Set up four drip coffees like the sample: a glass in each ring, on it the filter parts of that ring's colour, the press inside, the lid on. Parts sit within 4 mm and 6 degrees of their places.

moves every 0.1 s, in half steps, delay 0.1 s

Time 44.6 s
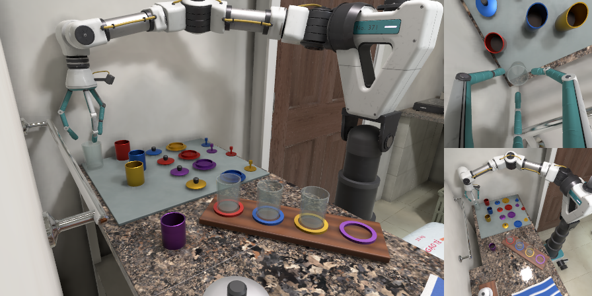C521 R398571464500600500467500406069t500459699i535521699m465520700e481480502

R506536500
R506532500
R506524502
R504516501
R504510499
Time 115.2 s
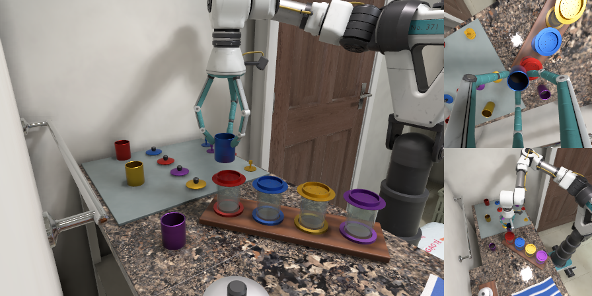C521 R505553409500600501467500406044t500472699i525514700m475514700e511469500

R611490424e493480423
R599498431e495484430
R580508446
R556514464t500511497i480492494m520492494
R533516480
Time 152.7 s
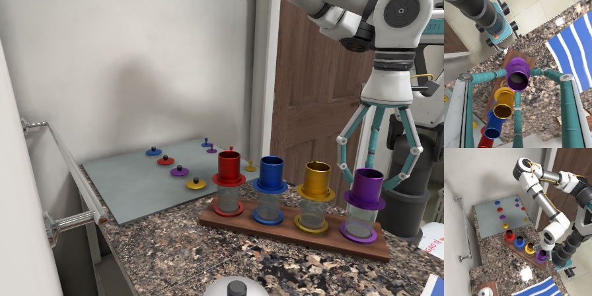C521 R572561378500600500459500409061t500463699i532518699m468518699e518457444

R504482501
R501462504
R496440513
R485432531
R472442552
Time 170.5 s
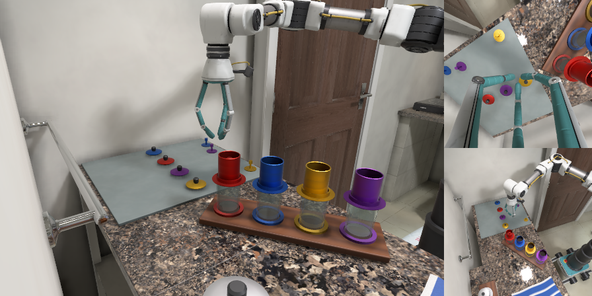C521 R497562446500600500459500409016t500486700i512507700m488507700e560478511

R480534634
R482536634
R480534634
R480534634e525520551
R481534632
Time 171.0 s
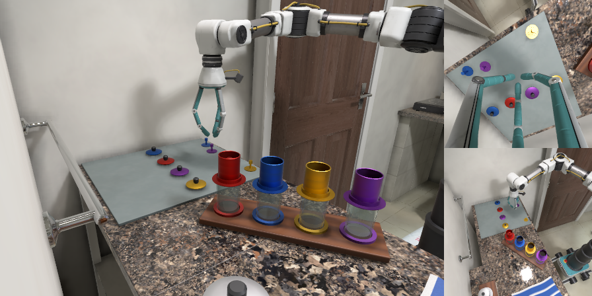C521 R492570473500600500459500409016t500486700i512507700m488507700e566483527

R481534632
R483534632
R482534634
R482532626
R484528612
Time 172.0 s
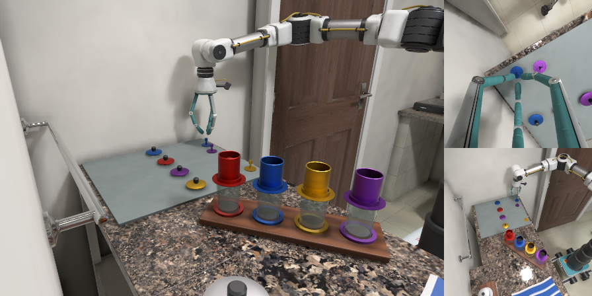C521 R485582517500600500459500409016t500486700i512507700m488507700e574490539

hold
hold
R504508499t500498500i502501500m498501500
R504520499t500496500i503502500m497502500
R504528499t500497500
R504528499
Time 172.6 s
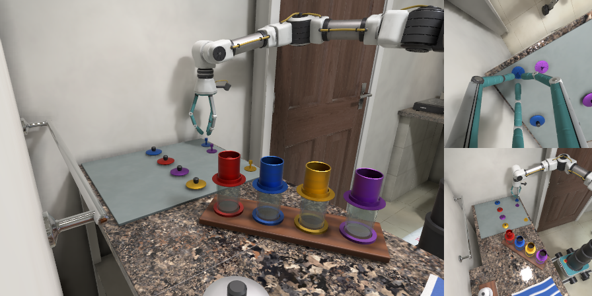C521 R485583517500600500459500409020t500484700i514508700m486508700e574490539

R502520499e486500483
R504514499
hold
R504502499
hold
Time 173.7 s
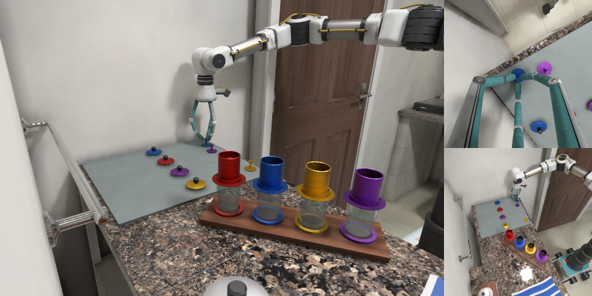C521 R485588517500600500459500409012t500488700i511506700m489507700e573490538

Rt500506500m505497500
Rt500502499i497498499m503498499
Rt500506497i492495496m508495496
Rt500510495i487492493m513492493
Rt500512495i485491493m515491493
Rt500511496
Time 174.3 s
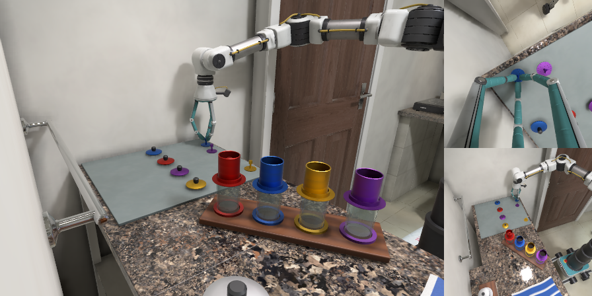C521 R485588517500600500459500409008t500490699i509505700m491505700e573490538

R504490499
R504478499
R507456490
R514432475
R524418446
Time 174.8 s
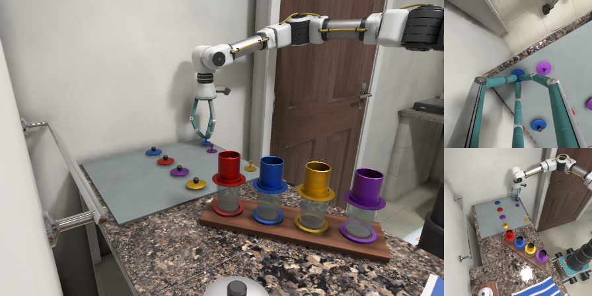C521 R485586517500600500459500409007t500491699i509505700m491505700e573490539

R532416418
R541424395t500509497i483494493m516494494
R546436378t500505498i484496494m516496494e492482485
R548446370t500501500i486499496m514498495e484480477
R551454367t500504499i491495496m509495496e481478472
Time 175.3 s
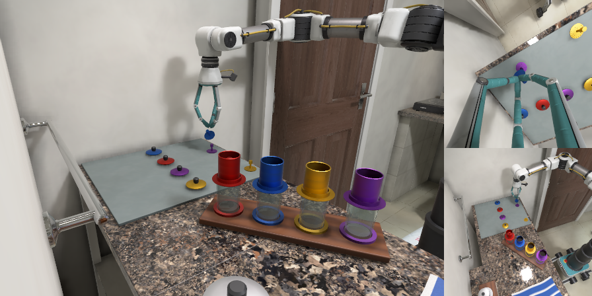C521 R490571501500600500459500409000t500496697i506503698m495503698e574487540

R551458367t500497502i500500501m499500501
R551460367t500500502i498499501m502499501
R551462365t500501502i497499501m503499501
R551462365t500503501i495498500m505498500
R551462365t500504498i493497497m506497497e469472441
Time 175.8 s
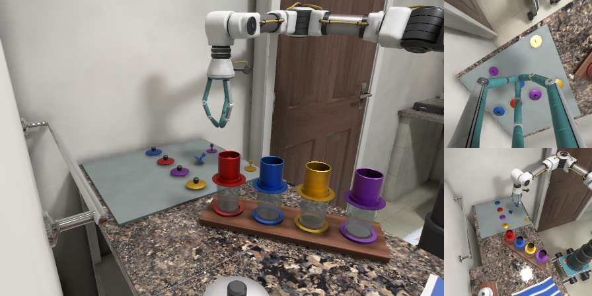C521 R500562473500600501459500409000t500495700i507503700m494503700e570483533

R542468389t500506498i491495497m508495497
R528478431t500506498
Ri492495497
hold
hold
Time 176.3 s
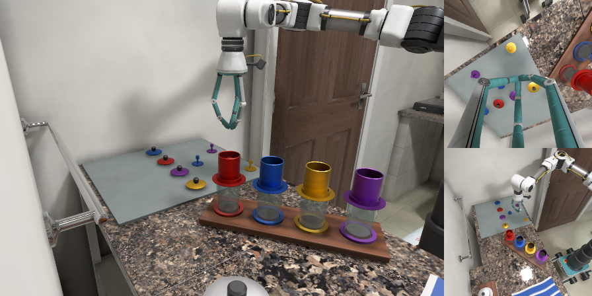C521 R507557453500600501459501409000t500496700i505503701m495503700e565478524

R496504505500500500500
R488512511t500502498i495498497m504498497
R473526521t500494499i503502498m497502498
R458540531t500487500i509506499m491506499
R440554543t500487500i510506500m490506500
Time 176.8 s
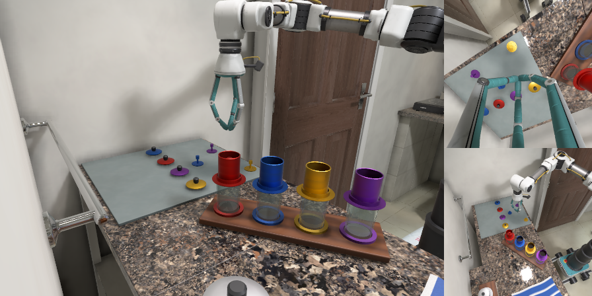C521 R505559455500600501459501409000t500494699i506503700m494504699e565479524

R429566550t500493501m493504501
R421572556t500498500
R421574556499500502500e483522466
R429566552e483520464
R439556545e485522465
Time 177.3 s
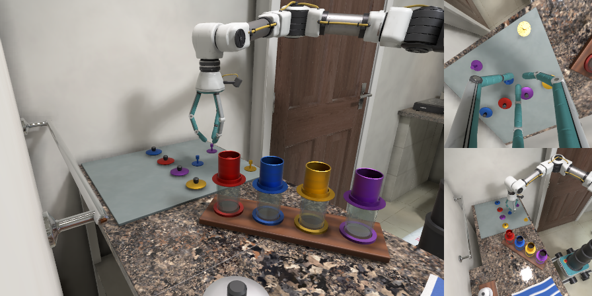C521 R490573465501600500459501409024t500482699i516509700m485509700e562484520

R457540533
R473526521
R487512511
hold
R502498501
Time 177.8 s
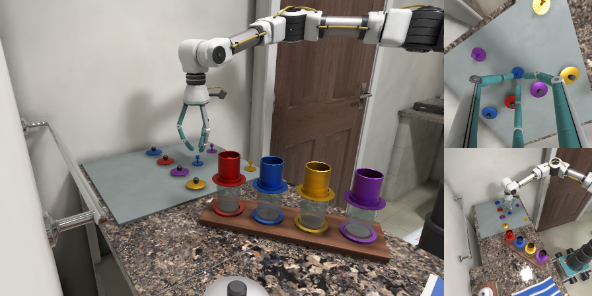C521 R480582472500600500459500409024t500482699i516509700m485509700e560487515

hold
hold
R504506499
R504516499
R504524499
R504526499
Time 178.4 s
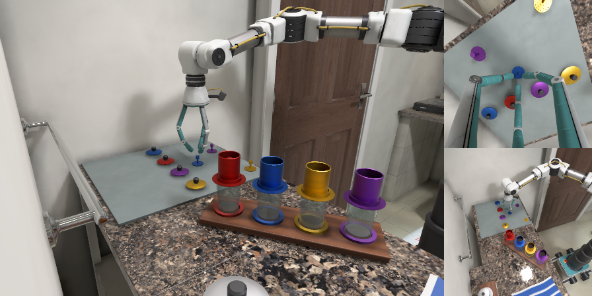C521 R480583472500600500459500409024t500482699i516509700m485509700e560488515

R504520499
R504514499
R504506499
hold
hold
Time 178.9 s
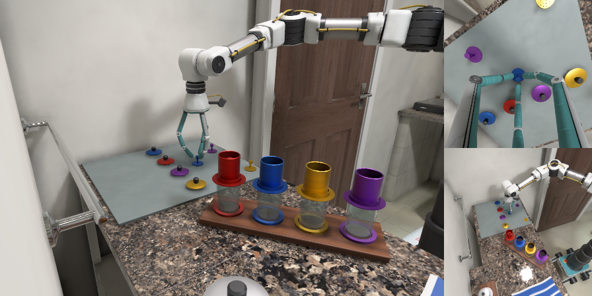C521 R480588472500600500459500409024t500482699i516509700m485509700e559489514

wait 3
Rt500505500i495497500m504497500
hold
Rt500505500i495497500m504497500
Rt500505500i495497500m505497500
Rt500505500i495497500
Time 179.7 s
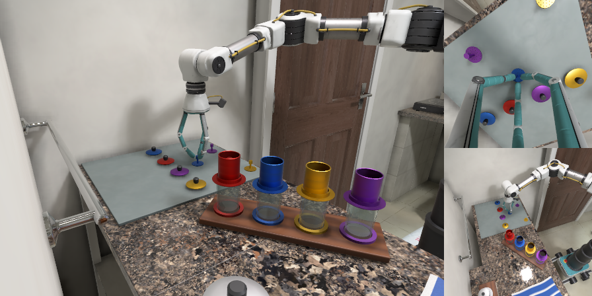C521 R480588472500600500459500409013t500487699i511507700m489507700e559489514

Rt500505500i495497500m505497500
Rt500503498i495497497m505497497
Rt500507497i490494495m510494495
Rt500511495i485491493m515492493
Ri486492494m514492494
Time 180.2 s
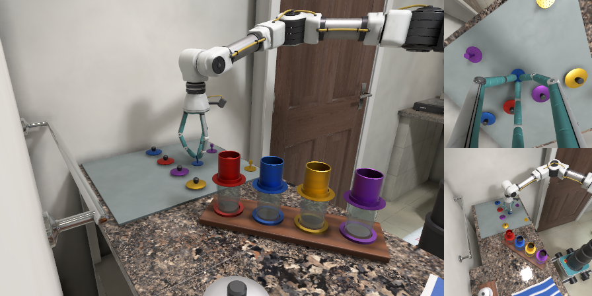C521 R480588472500600500459500409008t500490699i509505699m491505699e559489514

R504490499
R505478497t500509497
R512462487
R525444465
R541434439e504472501
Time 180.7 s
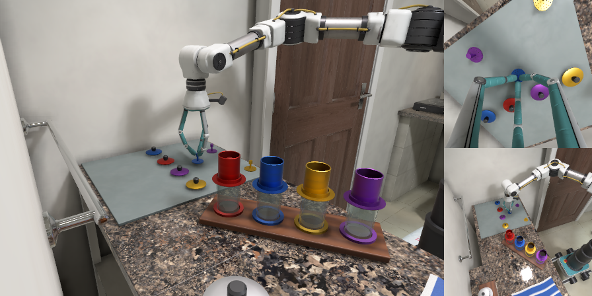C521 R481585471500600500459500409007t500491699i508505699m491505699e560489515

R554428416e502468494
R564426400e498470487
R568428393e497468480
R570430389
R571434389
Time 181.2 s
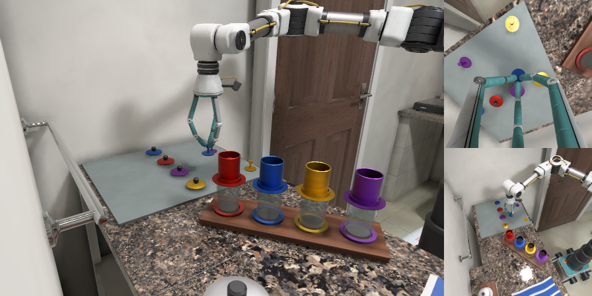C521 R492571453499600500459500409007t500491699i508505699m491505699e560482514

R572434388
R572434388e492472456
R570434387498500499500e492468450
R571434389e491466443
R571434389e492466440
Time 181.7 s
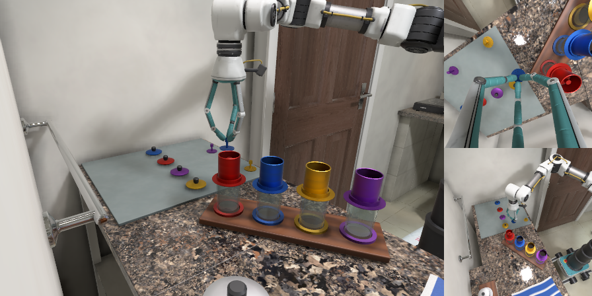C521 R505558429500600500459500409007t500491699i508505699m491505699e558476506

R571436389e494466434
R572438388e496466428
R573444386e497468422
R570456389e498474420
R565476398e499484425
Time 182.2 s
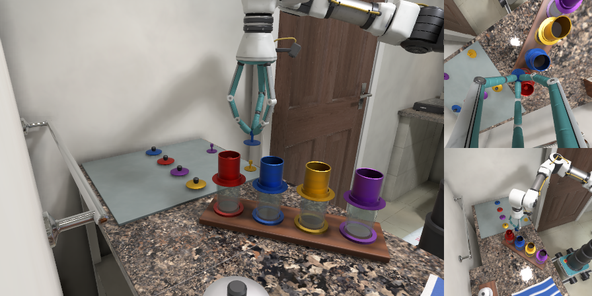C521 R519546406500600500459500409007t500491699i508505699m491505699e557468492

R552496421i485492493m514493494
R535512450
R520518475
R509518490
R505512497
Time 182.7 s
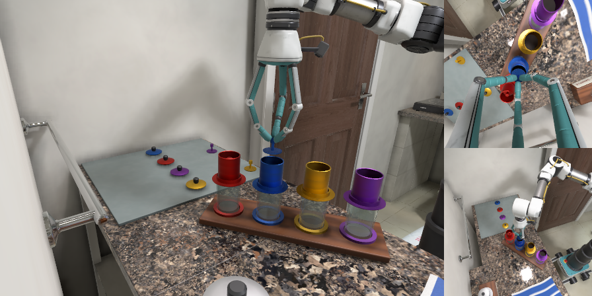C521 R527546393500600500459500409007t500490699i508505699m491505699e557466480

hold
R504502501
hold
hold
hold
hold
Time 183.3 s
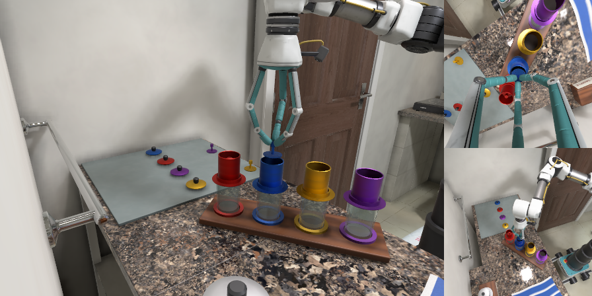C521 R528548393500600500459500409007t500490699i508505699m491505699e557467480

hold
R502510501
R502524501502500501500
R502534501
R504536499
R504532499
R504528501i486491494m515494494
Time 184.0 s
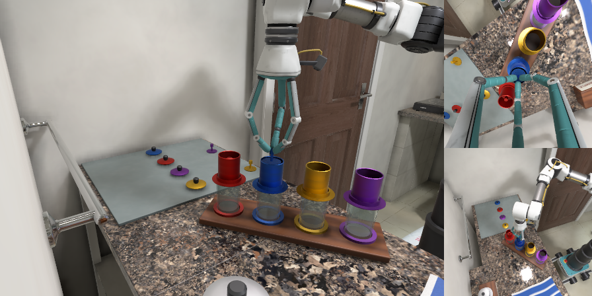C521 R527553393500600501459501409007t500490699i508505699m491505699e556469480

R504520501
R502512501
hold
hold
hold
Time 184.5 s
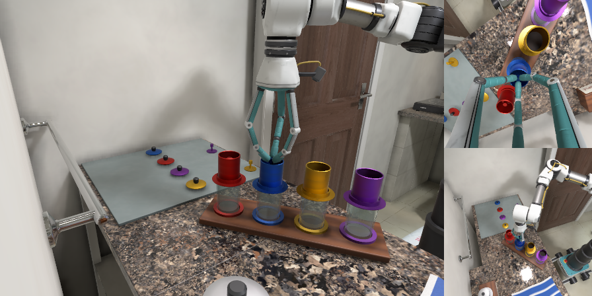C521 R527557393500600501459501409007t500491699i508505699m492505699e556472480

Rt500506498i489494496m511494496
Rt500502500i496498499m504498499
Rt500499500i501500500m499500500
Rt500499500i501500500m499501500
Rt500499499i501501499m499501499
Rm499501500
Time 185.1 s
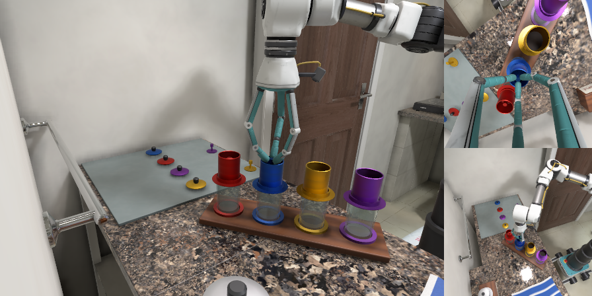C521 R527557393500600501459500409011t500489699i510506700m490506700e556472480

R504494499
R504484499i501500500
R503474505t500499501m499500500e503486505
R494470529
R483476560t500498501
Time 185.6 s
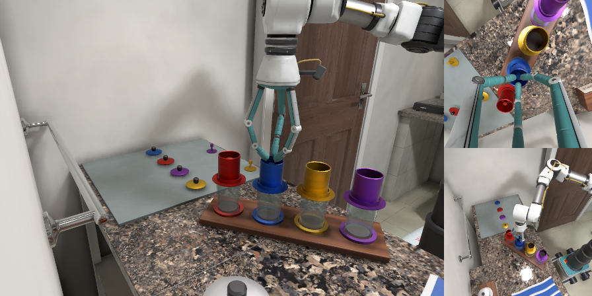C521 R527556393500600500459500409012t500488698i511506699m489507699e556471480

R471494594i501501500
R462512618e507516600
R458524631e509522605
R457532633e515524606
R459536634
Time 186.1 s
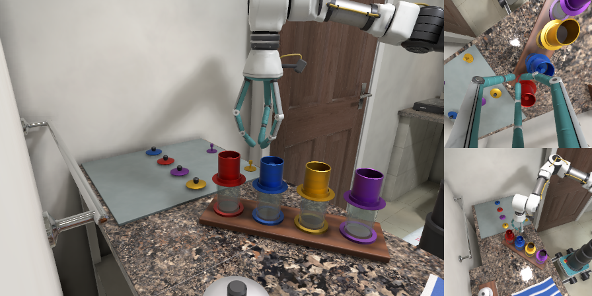C521 R521555412500600500459500409015t500486699i512507699m488507699e557471496

R457538633
R457538633
R457538633
R457538633e531528582
R459538634
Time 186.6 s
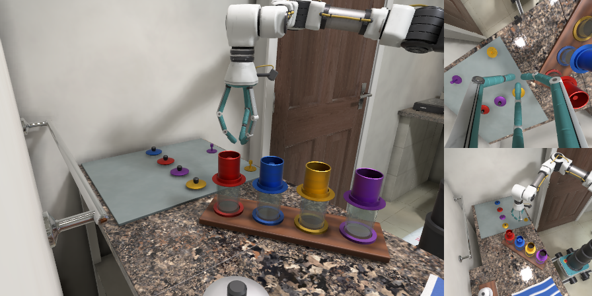C521 R511563439500600500459500409015t500486699i512507699m488507699e561478516

R460538632
R458536631500500500500
R457538633
R457538633
R457538633e526518541
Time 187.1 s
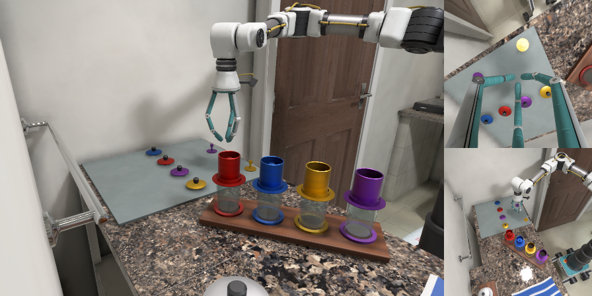C521 R502572467500600500459500409015t500486699i512507699m488507699e568484531

R458536631
R463534621
R467530607
R477520581
R484512554
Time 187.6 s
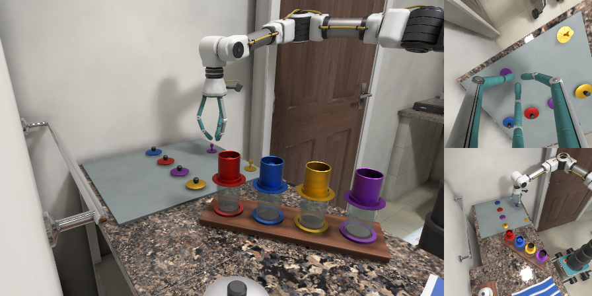C521 R493580493501600500459500409015t500486699i512507699m488507699e573488538

R494504529
hold
hold
hold
hold
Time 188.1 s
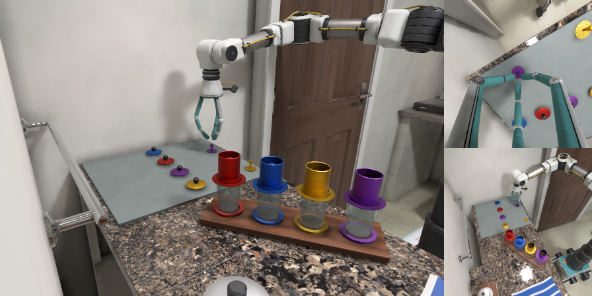C521 R491582501500600500459500409015t500486699i512507699m488507699e573489539

R505508497t500497500i503501500m497502500
R505518497t500496500i503502500m496502500
R505526497
R502528499
R502522499
R504514499
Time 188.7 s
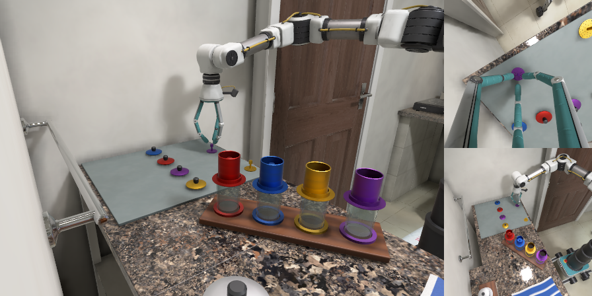C521 R491586500500600500459500409023t500482699i515509699m485509699e573490538

R504506499
hold
hold
hold
Rt500505500i497498500m504498500
hold
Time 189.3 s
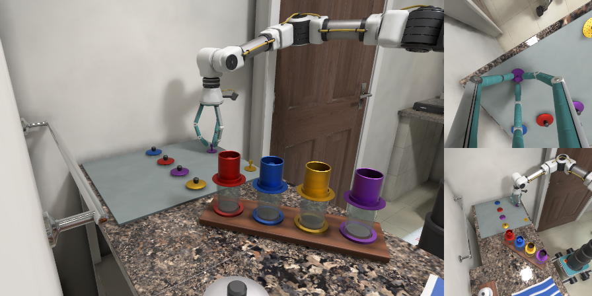C521 R491588500500600500459500409023t500482699i515509699m485509699e572490538

Rt500505500i497498500m504498500
Rt500505500i497498500m504498500
Rt500505500i497498500m504498500
Rt500505500i497498500m504497500
Rt500501499i499499499m502499499
Rt500505498i494496498m507496497
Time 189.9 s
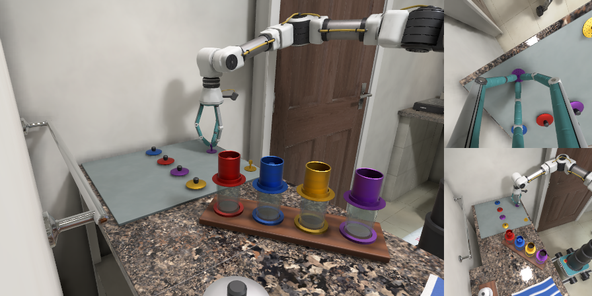C521 R491588500500600500459500409009t500491700i511506699m490506700e572490538

Rt500509496i488493495m512493494
Rt500511496i486492495m514492494
R504492499i487493495
R504480499
R513464485
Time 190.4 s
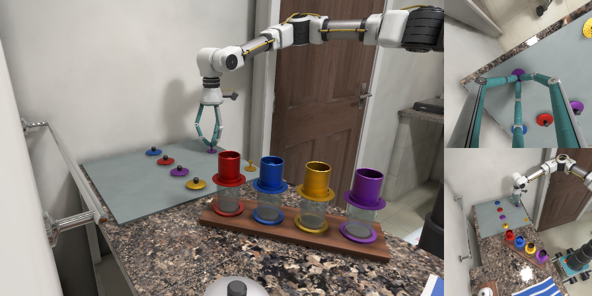C521 R491588500500600500459500409007t500492699i510505699m492505699e572490538

R530450461
R549444433
R563444410
R574448394e502484499
R580454388e496482493
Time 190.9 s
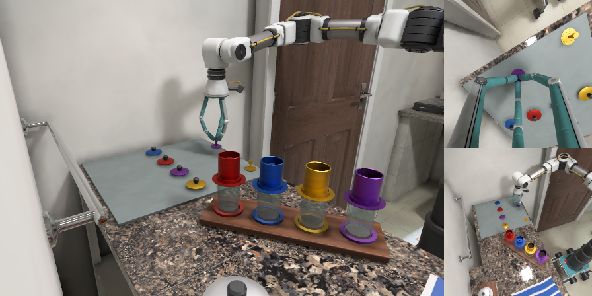C521 R497579491500600500459500409007t500492699i509505699m492505699e574489540

R581454384e490480485
R584456383e485484479
R584458383e481482472
R582458382e478480467
R582460382e474480459
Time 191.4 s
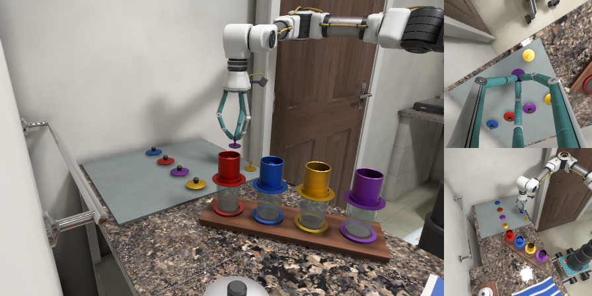C521 R513571468500600500459500409007t500492699i509505699m492505699e572485537

R582458382e472476452
R584458383e471474448
R584458383e471470442
R583458385e471470435
R581458384t500509497i486494495e471466427
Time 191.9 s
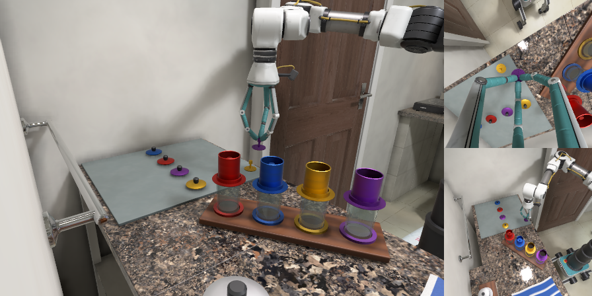C521 R529563443500600500459500409007t500492699i509505699m492505699e566479526

R582458382e473464421
R582460382e474464416
R582460382e477466408
R582458382t500507498i493495497m509495497e481464407
R582460382t500508497i491494496m510494496e485464400
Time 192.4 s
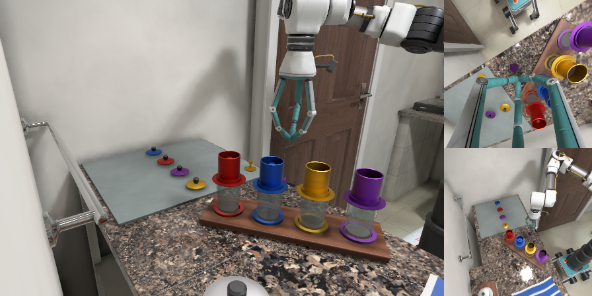C521 R545555419500600501459500409000t500495698i504504697m495503698e560472508

R584460383t500501502i500499502m500499502e491464395
R582462382m501499502e496466393
R584464383t500502501i499498501m502498501e501470390
R580470388i498498499m502498499e506474393
R565482411t500506498i494496498m507496497
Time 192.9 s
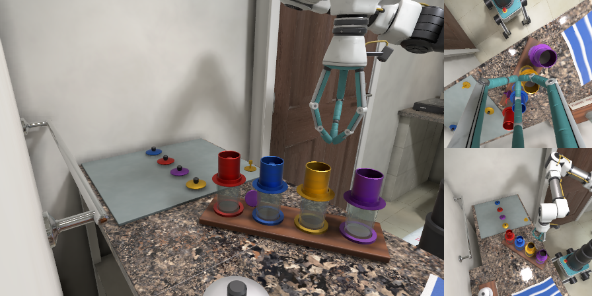C521 R561547394500600501459500409000t500495700i506504700m494504700e558463485

R540490447
Ri494496498
Rt500506498
hold
hold
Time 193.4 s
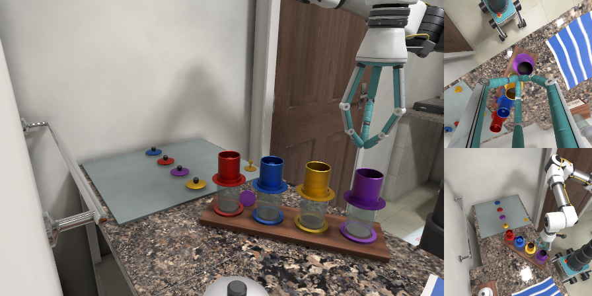C521 R569545383500600500459501409000t500495700i505504700m495503700e559461473

R497496503t500503498i496497498m504497498
R489492509t500496499i503501499m497501499
R479492517500494506500t500489500i508504500m492504500
R468496524501484513500t500489500i509505500m491505500
R464502529501472519500t500492500
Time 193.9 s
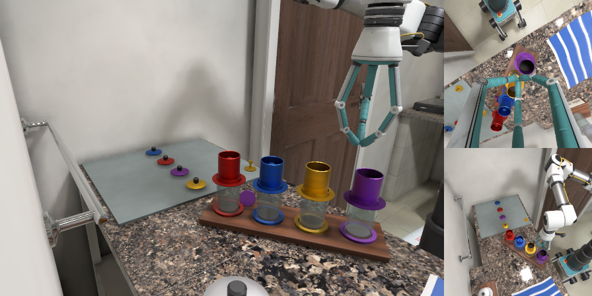C521 R567544384500600500460500408006t500491699i508505699m492505699e559461475

R461506533500466523500
R461510533497464524500
R461512535497462524500
R461514535495462524500e497518562
R459516534495462524500e499516568
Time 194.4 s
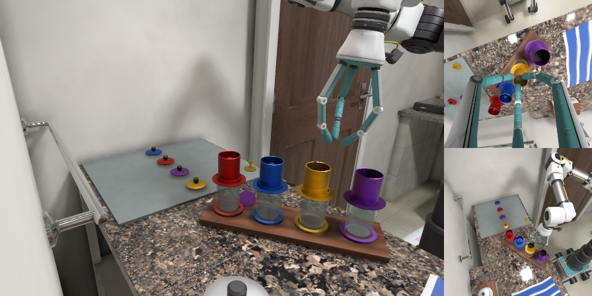C521 R558546391485599497482495402021t500483699i515509699m485508700e558463483

R459516534493460525500
R458516536491460524500
R460516536489460524500
R460518538489460522500
R458520536488460521500
